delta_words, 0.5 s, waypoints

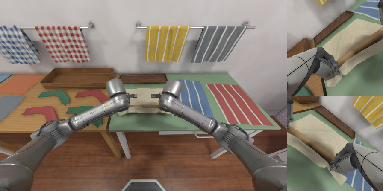R 116 550 424, 0 98 -20, 0 20 98, 0, tips 17 45 135, 27 56 136, 7 57 136, -11 52 132. L -110 551 424, 0 98 -20, 0 -20 -98, 0, tips 18 -46 134, 26 -59 134, 9 -56 137, -11 -52 132. Base. Head 0 46. Camera 1427, 0 72 70, 100 0 0

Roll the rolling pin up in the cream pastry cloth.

R up 1 away 41 tipnear 8t505539480i493478490m498486493r500500500 L up 1 away 41 tipnear 8t504466482i496516493m497514493r500500500 B500500500
